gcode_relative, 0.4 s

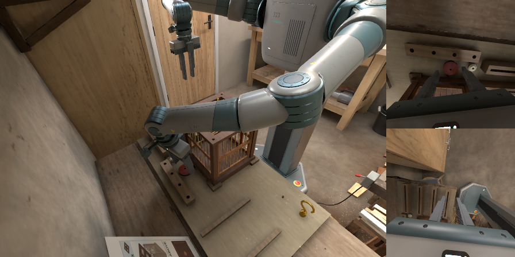R 470 -233 246, 0 0 -100, -100 -7 0, 32. L 689 96 58, -19 -7 -98, 33 -95 0, 72. Base. Camera 826 526 623, -31 -69 -65, -87 48 -9

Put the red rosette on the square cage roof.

T2 G91 G1 X-2.6 Y-1.4 Z-15.5
